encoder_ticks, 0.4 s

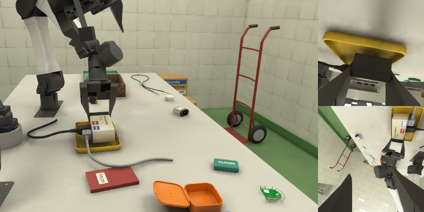R joints 20 -22 89 74 57 -73, 289 -157 309, 32 70 -64, -87 -5 -49, 75. L joints 34 -13 142 17 57 -40, 259 82 40, 7 -71 -70, 99 11 0, 60. Camera 316 -776 358, 14 94 -31, 99 -14 4
2271,1793,3060,2885,2693,1218,75,2434,1901,3668,2247,2694,1595,60

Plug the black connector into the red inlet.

2271,1793,3060,2885,2693,1218,75,2435,1919,3699,2188,2697,1607,50
